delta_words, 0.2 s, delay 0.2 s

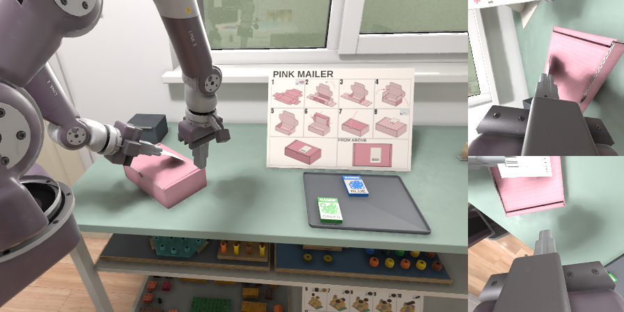R -100 399 628, -13 99 11, 70 1 72, 0. L -223 396 687, 57 57 60, -40 82 -41, 0. Base. Camera 524, -2 52 85, 100 4 0

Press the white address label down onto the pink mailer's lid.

R left 11 down 3 away 11 L left 7 down 19 near 8 tipaway 0 close 1 B500500500
